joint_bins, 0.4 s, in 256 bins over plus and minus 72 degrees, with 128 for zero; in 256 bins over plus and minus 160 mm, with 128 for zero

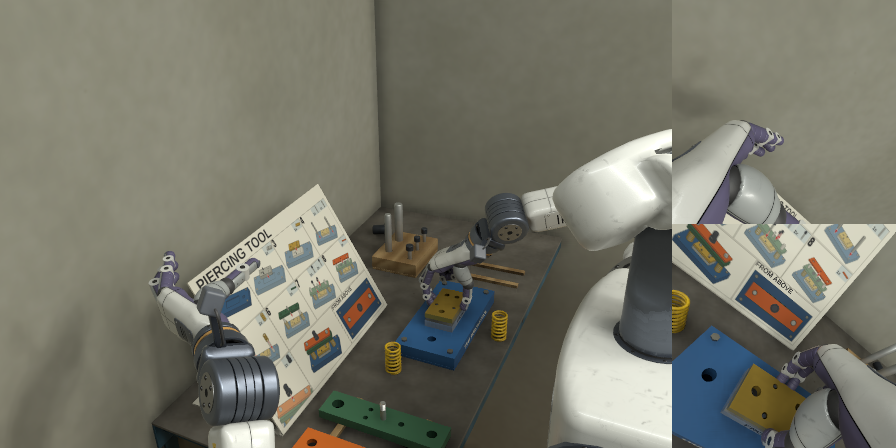R joints 51 102 -63 123 70 -43 34, 434 -444 883, 0 1 -100, 100 0 0, 51, tips 14 14 124, 23 79 125, 6 79 125, -10 43 56, -22 42 51. L joints 46 26 -24 120 36 -49 113, 586 46 1196, 28 -95 13, -96 -28 2, 96, tips 15 12 123, 21 -106 124, 4 -106 125, -13 -107 122, -28 -104 102. Torso joints 616. Base. Camera 43 628 1632, 46 -77 -45, -87 -48 -6

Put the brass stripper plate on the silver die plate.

127 127 127 127 126 130 129 95 128 128 128 128 128 128 128 128 128 128 128 128 128 128 128 128 128 128 128 128 128 128 255 128 128 128 128 128 128 128 128 128 128 128 128 128 128 128 128 128 128 128
